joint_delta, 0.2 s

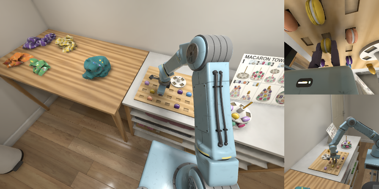R joints -23 48 8 100 -21 38 118, 525 251 46, 0 -1 -100, 100 0 0, 24. Torso joints 535. Base. Camera 8 210 712, 54 20 -82, 34 -94 0

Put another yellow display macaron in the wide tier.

R559467528518478521446494 B500500500
